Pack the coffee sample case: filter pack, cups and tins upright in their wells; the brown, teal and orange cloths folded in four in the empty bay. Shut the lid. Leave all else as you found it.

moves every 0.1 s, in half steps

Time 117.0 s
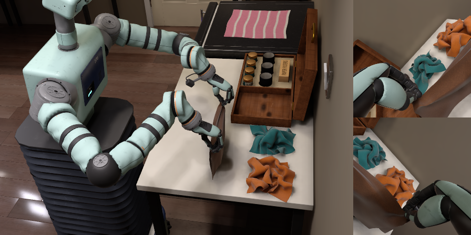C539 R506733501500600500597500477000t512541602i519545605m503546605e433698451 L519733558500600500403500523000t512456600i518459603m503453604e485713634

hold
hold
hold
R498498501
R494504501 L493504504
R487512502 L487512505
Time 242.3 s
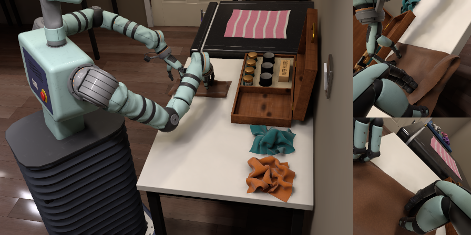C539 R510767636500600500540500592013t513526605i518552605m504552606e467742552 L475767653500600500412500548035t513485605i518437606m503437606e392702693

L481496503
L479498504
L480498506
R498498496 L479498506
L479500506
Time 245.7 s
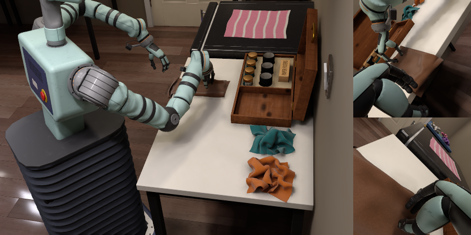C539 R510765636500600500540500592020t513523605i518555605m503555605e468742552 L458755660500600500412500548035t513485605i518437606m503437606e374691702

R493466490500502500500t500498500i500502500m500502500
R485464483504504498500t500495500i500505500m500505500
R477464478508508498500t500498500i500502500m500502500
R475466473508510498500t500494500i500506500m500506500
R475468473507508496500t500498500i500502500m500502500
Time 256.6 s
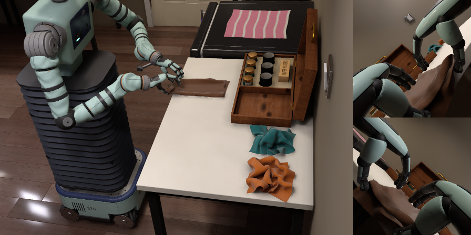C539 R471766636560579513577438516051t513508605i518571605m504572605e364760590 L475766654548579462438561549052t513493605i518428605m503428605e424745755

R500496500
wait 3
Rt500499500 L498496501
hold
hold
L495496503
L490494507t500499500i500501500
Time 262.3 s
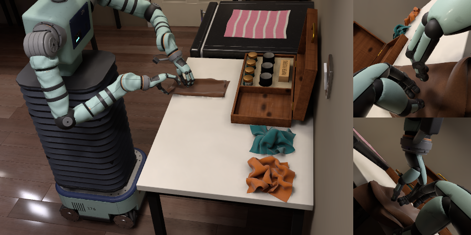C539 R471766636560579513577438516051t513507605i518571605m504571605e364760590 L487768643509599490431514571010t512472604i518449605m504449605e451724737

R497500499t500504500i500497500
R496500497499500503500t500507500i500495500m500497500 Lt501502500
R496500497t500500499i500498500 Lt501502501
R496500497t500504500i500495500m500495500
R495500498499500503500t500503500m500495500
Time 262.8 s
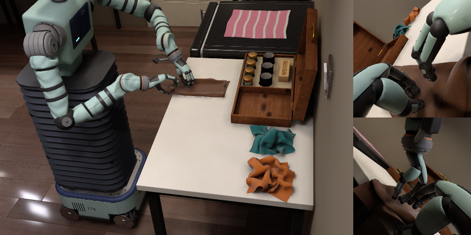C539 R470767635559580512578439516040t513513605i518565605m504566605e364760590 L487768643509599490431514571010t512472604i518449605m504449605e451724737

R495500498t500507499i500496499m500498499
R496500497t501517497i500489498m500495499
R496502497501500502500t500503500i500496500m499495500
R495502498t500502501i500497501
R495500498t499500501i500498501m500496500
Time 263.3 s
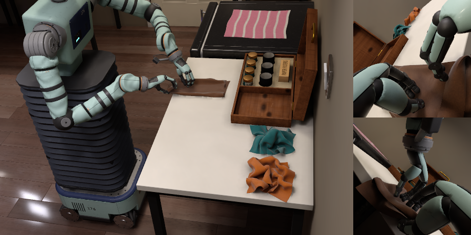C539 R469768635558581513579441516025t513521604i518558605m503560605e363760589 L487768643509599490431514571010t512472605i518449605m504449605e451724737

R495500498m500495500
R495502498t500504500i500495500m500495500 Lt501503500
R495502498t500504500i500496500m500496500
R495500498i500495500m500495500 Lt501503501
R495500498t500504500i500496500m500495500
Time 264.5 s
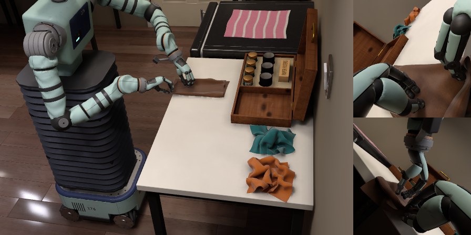C539 R467769634558580513579441516001t513534603i517547604m504548604e361760589 L487768643510599490431514571011t513472605i518449605m504449605e451724737

Rt502514494i499489496m500496499
Rt501513495i500490497m500497499
Rt501512496i500491497
Rt501511496i500492497
Rt501509497i499493498m500498500
Rt500507498i499495498
Rt500505499i500495499m500499500
Rt500504499i500496499 Lt501503501
Rt500503499i500497499
Rt500502499i500498499
Rm499500500
R500500500t500501500i500499500
hold
Rt500501500
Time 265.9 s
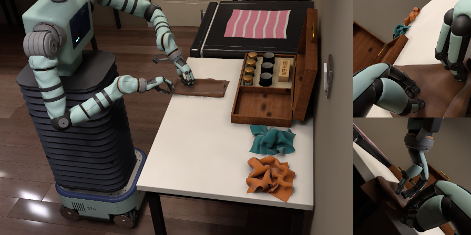C539 R467769634558581513579441516003t513531604i518546605m503548605e361760589 L487768643510599490431514571011t513472605i518449605m504449605e451724737

Rt500501500
Ri500499500
R498498501t500501500
R494498501
R491498500
R491498500
R492498502
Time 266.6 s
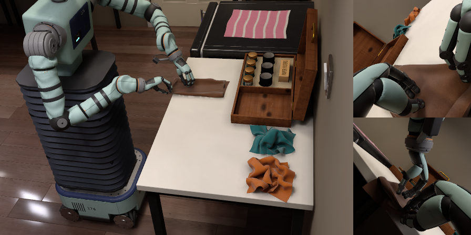C539 R466769635558581513579441516004t513531605i518546606m503548605e359760589 L487768643510599490431514571011t513472605i518449605m504449605e451724737

R490498503
R490498503
R491498500
R491498500
R489498501 Lt501504500
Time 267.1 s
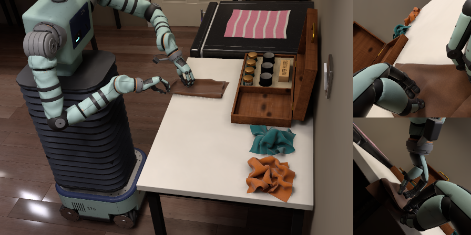C539 R463769635558581513579441516004t513531605i518547606m503548605e357760589 L487768643510599490431514571011t513472605i518449605m504449605e451724737

R490498503
R490498503
R489498501 Lt501502501
R489498501 Lt501496500i500502500m500501500
Lt501491498i500505498m500503499
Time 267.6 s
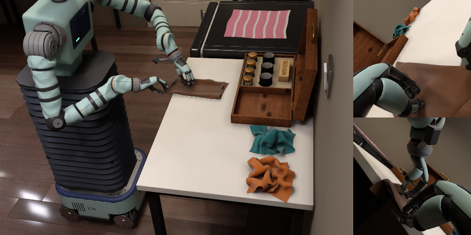C539 R460769636558581513579441516004t513531605i518547606m503548605e354761590 L487768643509599490431514571009t513471604i518450605m504449605e451724737

Lt501489497i499507498m500504499
Lt500493498i499505499
Lt499498500i500501500m500501500
L498506501t499501500
L498508501t499502501i500499500
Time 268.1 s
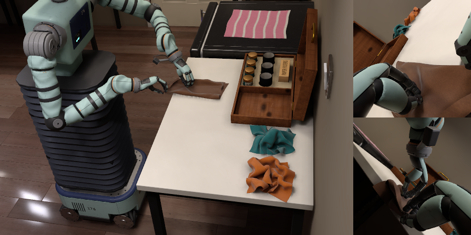C539 R461769636558581513579441516004t513531605i518547606m503548605e354761590 L487768643510599490431514571000t514465602i517454604m503451605e451725737

L500510500t499503501
Lt499504502i500498501
L500510500
Lt499505502m500500501
hold
R497498499 Li500499500
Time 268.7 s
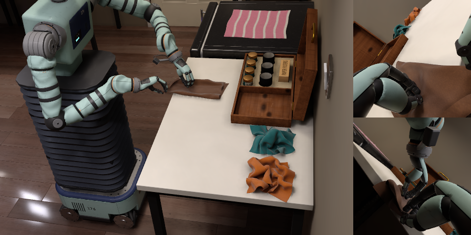C539 R460769636558581513579441516004t513531605i518547606m503548605e354761590 L487768643510599490431514571002t514466603i517452605m503451605e451725737

R495498498
R492498497
R490498498
R490498498
R491498496
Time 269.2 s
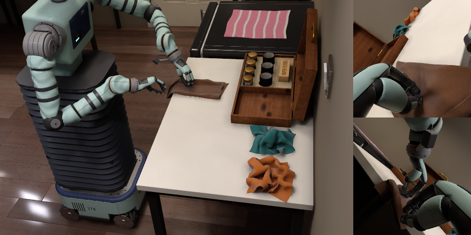C539 R458769636558581513579441516003t513532605i518546605m503548605e352760590 L487768643510599490431514571002t514466603i517451605m503452605e451725737

R491498496t500499500i500502500
R492500497i500503500m500500501
R493500499
hold
hold
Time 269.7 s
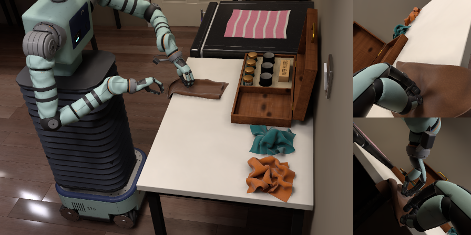C539 R456769635558580513579441516005t513531605i518548605m503548606e350760589 L487768643510599490431514571002t514466603i517451605m503452605e451725737

hold
hold
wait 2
L498508501
L498504501
L498500501
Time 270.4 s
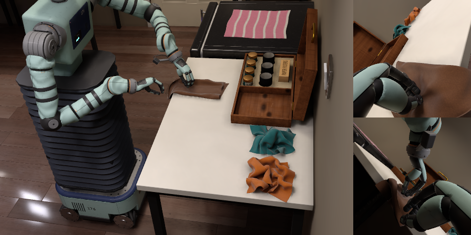C539 R457769635558581513579441516005t513531605i518548605m503548606e350760589 L487768643510599490431514571002t514466603i517451605m503452605e451725737

L498498501
L498498501500498500500
L501500502500496500500
L503500501500496500500t499503501
L504500500500494500500
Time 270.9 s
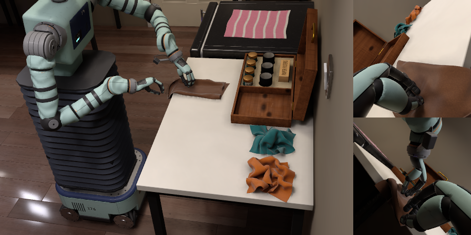C539 R457769635558581513579441516005t513531605i518548605m503548606e350760589 L487768643510599490430514570004t514468604i517451605m503451606e451725736

L506500499500494500500
L506500499500494500500
L506500499499494498500
L506500499501494497500
L504500500502494499500
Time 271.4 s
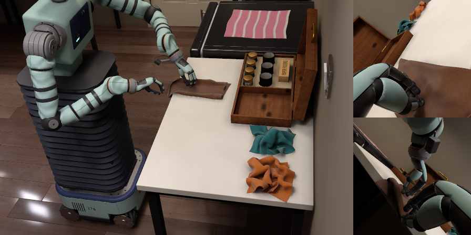C539 R457769635558581513579441516005t513531605i518548605m503548606e350760589 L489768643511599491426514566006t514470604i517451605m503451606e451726735

L504498500500496500500
L506498499500496500500
L505498497500494500500
hold
L500498500
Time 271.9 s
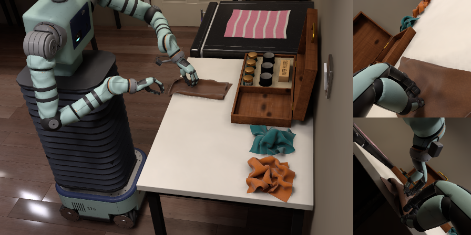C539 R457769635558581513579441516005t513531605i518548605m503548606e350760589 L491768642511599492423514562007t513470604i517451605m503451606e451726733

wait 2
R501498502t500499500i500501500m500501500 L498496501
R502498504t500498500i500502500m500502500 L498494501t499501500m500499500
R503496505t500496500i500504500m500504500 L498490501t499504500i500497501m500496500
R505496506t500498500i500502500m500502500 L498484501t500503500m500497500
R507496505499500498500t500495500i500505500m500505500 L498482501t500506500i500493500m500494499
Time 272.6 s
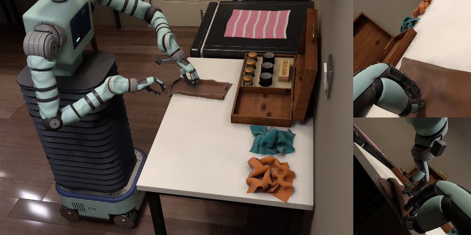C539 R458769636558581513579441516011t513528605i518551605m503551606e351761590 L491766642511599492423514562011t513473604i517449605m503449606e451725733

R507496505t500498500i500502500m500502500 L498484501t500502500i500498500m500498500
R506498508t500493500i500506500m500506500 L496484502t500506500i500494500m500494500
R506498508t500498500i500501500m500502500 L493484504t500502500i500498500m500498500
R506498504t500493500i500506500m500506500 L488488506498498496500t500506500i500494500m500494500
R506498504501500497500t500499500i500501500m500502500 L483490511494498492500t500502500i500498500m500498500
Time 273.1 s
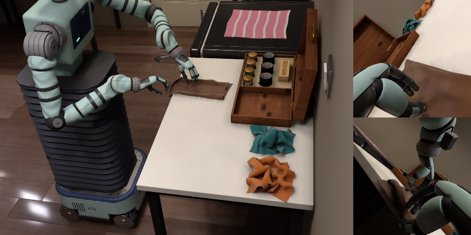C539 R460769637558580512579440517021t512522605i518556605m503556606e353761592 L490763643512599491423515562023t513478604i517443605m503443605e451725735

R505498504t500493500i500507500m500507500 L479490515491500491500t500506500i500494500m500494500
R504498503t500499500i500501500m501501500 L473492518490500489500t500502500i500498500m500499500
R505500502t500494500i500506500m501506500 L469494518492500488500t500507500i500494500m500494500
R505500502t500499500i500501500m500501500 L470494520492498488500t500502500i500498500m500498500
R505500502t500493500i500506500m500506500 L472494519492498488500t500507500i500494500m500493500
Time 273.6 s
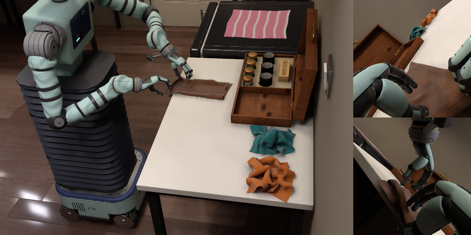C539 R462770638559580513578439516034t512517605i518563605m504563606e355761593 L483761648522596483425528559036t512485604i518436605m503436605e446730743

R505500502499500498500t500498500i500501500m500501500 L472494519492500488500t500502500i500499500m500498500
R505500502t500493500i500506500m500506500 L472496519490500489500t500507500i500494500m500494500
R505500502t500499500i500501500m500501500 L471498517489500488500t500502500i500498500m500499500e473516527
R507500501501500497500t500494500i500506500m500506500 L472504516491500487500t500506500i500494500m500495500
R509500500t501499500i500502500m500501500 L475512513491500487500t500502500i500498500m500498500
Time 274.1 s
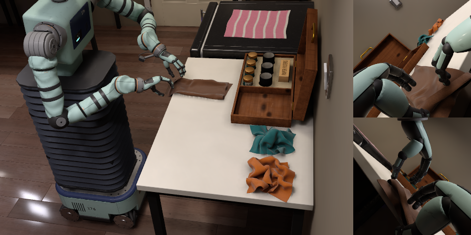C539 R464770638560579513577438516044t512511605i518567606m504568606e356761593 L476761653533591474429542556046t512490605i518431606m503431605e438735751

R511502499501500497500t501493500i500507500m500506500 L480524508489498488500t500504500i500496500m500496500
R513504500501500497500t500498500i499502500m500502500 L482532505489498488500i500498500
R516502501500500496500t500493500i499506500m500507500 L487532502491500487500i500498500
R517500498t500491500i500509500m500509500 L494528501492500488500
R516500496501500497500 L503518501495500494500
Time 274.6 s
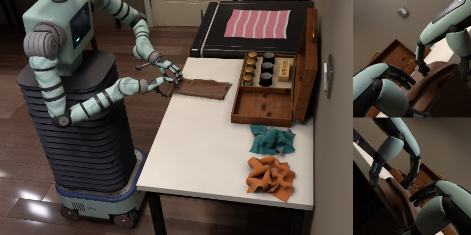C539 R469772638563577513575436516060t513503605i518576606m503576606e359762594 L473769654543584466434555551054t512494605i518427606m503428605e428743754

R519498497m500505499 L512504496
R521496496 L515500494e515492494
R518498495 L518498495
R515496494t500504500i500498500m500499500 L516494496
R513494495501500502500t500501500i500499500 L513492495
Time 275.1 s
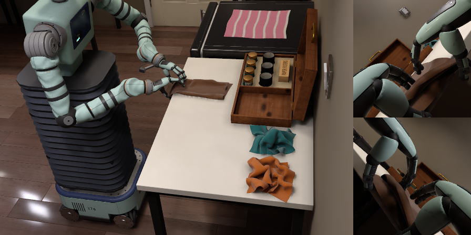C539 R474772637563576513575436516069t513499605i518580606m503581605e364761594 L478770653544583466434556551054t512494605i518427606m503428605e430742753

R506490499499500503500t500503500i500499500m500498500 L507488496
R500486500499500503500t500508501i500495501m500496500 L502484499503500501500t501499500
R496486500499500503500t500499500i500501500m500499500 L498482501504500503500i500501500
R495486498499500503500t500505500i500496500m500498500 L498482501502500504500t500499500m500501500
R496486500499500507500t500498499i500502499m500498500 L502484499502500504500t500496500i500502500m500502500
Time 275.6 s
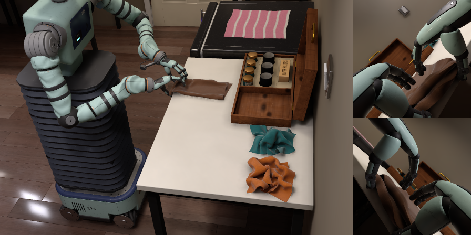C539 R475769637561578513577438516062t513503605i518578606m503578605e367760592 L479766652543584467433554552053t513493605i518428606m503428605e433740753

R494486501498500510500t500501499i500498499m500495500 L505486497505500504500t500499500
R494488501497500511500t500502499i500497499 L510490497505500504500t500496500i500502500
R494488501497500511500t500504500i500495500m500495500 L510492497503500505500t499500500i500501500
R496490500498500510500t500503500i500498500m500499500 L510496497503500505500t500501500
R496490500498500510500t500509500i500494500m500497500 L513498498504500503500t500501500m500501500
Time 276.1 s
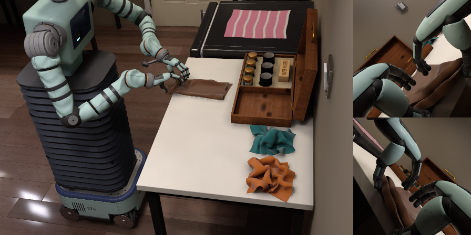C539 R474767637553584511582446518053t513507604i518573605m504572605e370760591 L481765652539587470431549553049t513491605i518430606m503429605e437737751

R497492499497500508500t500502500i500497500 L510500497504500503500
R500496500498500505500t500505500i500496500m500497500 L506502499
Rt500498500i500500501m500499500
Ri500500501 Lt499500500
Ri500501500
hold
R497496499t500503500i500500499m500497500 Lt499497500i500502500m500503500
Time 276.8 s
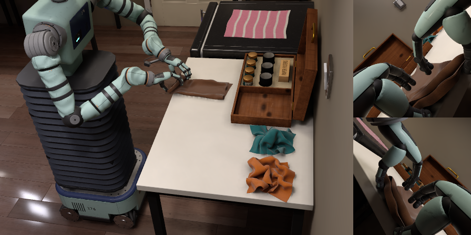C539 R474766637549587510585450518048t513509604i518570606m504569605e372759591 L483765652537588471430547554048t513491604i518430606m503430605e438736750

R495498498t500505500i500495500m500495500 L496500502501500502500t499495500i500504500m500505500
R492500497t500508500i500493500m500493500 L491502505505500504500t499493500i500507500m500508500
R490502498t500505500i500490500 L489502505505500504500t500496500i500507500m500505500
R487502497t500506500i500494500m500493500 L489502505502500504500t500495500i500507500m500507500
R487502497t500509500i500495500e493498490 L489502505502500504500t500491500i500506500m500505500e505492504
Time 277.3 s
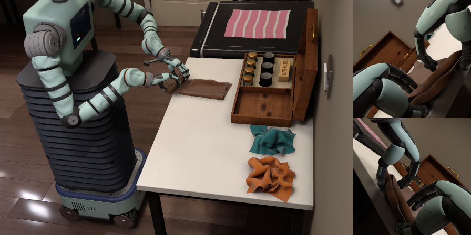C539 R472767636549587510585450518032t513516605i518561605m504562605e370759590 L481766653534590474428543555032t513482604i518438606m503438605e438736751

R488502499t500511500i500493500m500493500 L491502505504500503500t500490500i500508500m500507500
R490502498t500511500i500489500m500493500 L494502505504500503500t500491500i500509500m500506500
R490504498t500504500i500495500 L492502506503500505500t500497500i500506500m500506500
R490502498t500504500i500494500m500495500 L491500505t500497500i500507500m500506500
R492500497t500504500i500494500m500495500 L493500504504500503500t500497500i500507499m500506499
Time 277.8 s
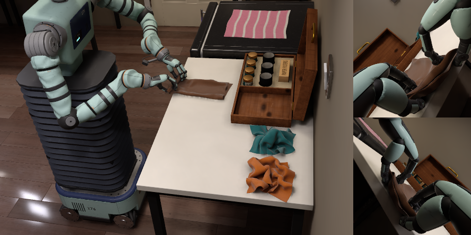C539 R469769636549587510585450518012t513528605i518552606m504552605e367759589 L479767654531592476427539556012t513472604i518448606m503448606e439734752

R495500498t500505500m500495500 Li500507499m500506499
Rt499505500i500493500m500495500 Lt500497501i500506500m500505500
Rt499505500i500493499m500495500 Lt500497500i500505500m500505500
Rt499506499i500492498m500494499 L498498501t500495500i500506499m500505500
Rt500508499i500492497m500494499 Lt499494500i500508498m500506500
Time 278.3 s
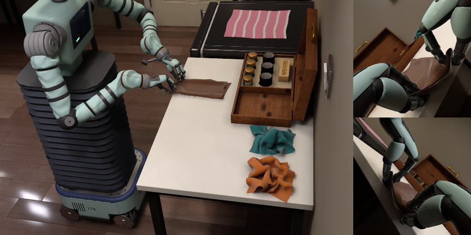C539 R469769636549587510585450518002t513531606i518545606m504546606e367759589 L479767655530593477427538557002t513469605i518455606m503454606e439734752

Rt500504499i499497499m500493499 Lt499498500m500506500
Rm500493499 Li499503499m500507499
Rt500511497i498494498m500496498 Lt501484495i498511496m501507497
Rt502523491i498486494m501493495 Lt502472488i497518492m501510494
Rt503533484i498479490m501490493 Lt504463481i497524488m502512492
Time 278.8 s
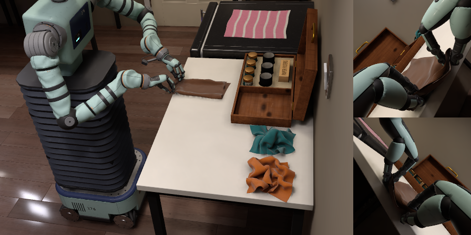C539 R469769636549587510585450518000t512532606i516545606m504544606e367759589 L479767655530593477427538557000t513469606i518457606m502458607e439734752

Rt505536481i499477488m501488493
Lm503512493
hold
R501496497 L502498499
R504492498499500503500 L502494499
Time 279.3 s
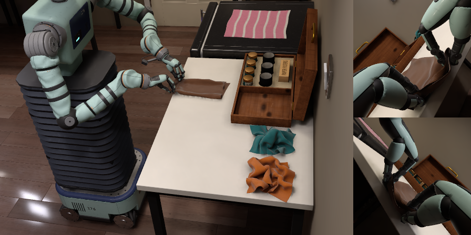C539 R469768636549587510585450518000t512533606i517545606m502544606e367759589 L479767655530593477427538557000t513469606i518457606m503458606e439734752

R505486497500500504500 L503488501501500502500
R509476495498500505500 L504478500
R511470495498500505500 L504472500501500502500
R512470496499500507500 L506470499502500504500
R513468495497500508500 L508468498
